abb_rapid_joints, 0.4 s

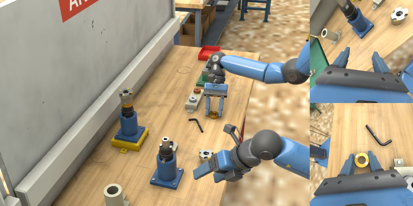R joints 30 24 66 38 -106 71, 522 -320 18, 6 65 -76, 100 -10 0, 41. L joints -4 -2 116 12 -74 115, 546 140 111, 63 -24 -74, -76 -41 -51, 68. Torso joints 729. Camera 563 915 849, 13 -83 -53, -99 -13 -5
T_ROB_R: MoveAbsJ [30.2,23.5,66.1,38.1,-105.6,70.6], vmax, fine, tool0;
T_ROB_R: g_MoveTo 41.1;
T_ROB_L: MoveAbsJ [-3.9,-2.2,116.5,11.8,-73.8,114.8], vmax, fine, tool0;
T_ROB_L: g_MoveTo 68.0;
Set_torso [729.4];

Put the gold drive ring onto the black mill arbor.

T_ROB_R: MoveAbsJ [30.0,23.2,68.3,38.5,-106.9,72.0], vmax, fine, tool0;
T_ROB_R: g_MoveTo 31.4;
T_ROB_L: MoveAbsJ [-4.0,-2.2,116.5,11.7,-73.8,114.8], vmax, fine, tool0;
